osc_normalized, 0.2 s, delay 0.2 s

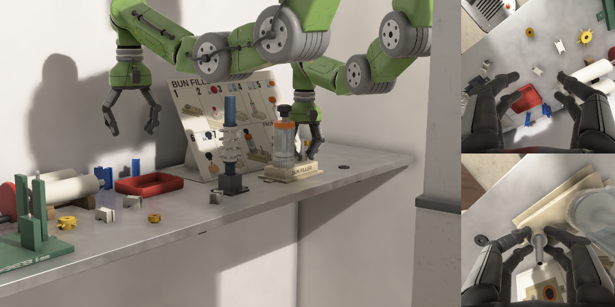R 516 -428 53, 0 0 -100, 61 79 0, 18, tips 18 -18 147, 18 17 147, -18 17 147, -18 -17 147. L 616 135 194, 0 0 -100, 60 80 0, 60, tips 18 38 147, 18 -38 147, -18 -37 147, -18 37 147. Base. Camera -535 1252 466, 60 -77 -20, -79 -61 0

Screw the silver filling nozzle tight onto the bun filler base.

[0.002, 0.000, -0.002, 0.001, 0.002, 0.698, 0.78, 0.000, 0.000, 0.000, 0.000, 0.000, 0.000, 0.000, 0.000, 0.000, 0.000, 0.000, 0.000, 0.000, 0.000, 0.000, 0.000, 0.000, 0.000, 0.04, 0.000, 0.000, 0.000, 0.000, 0.000, 0.000, 0.000, 0.000, 0.000, 0.000, 0.000, 0.000, 0.000, 0.000, 0.000]
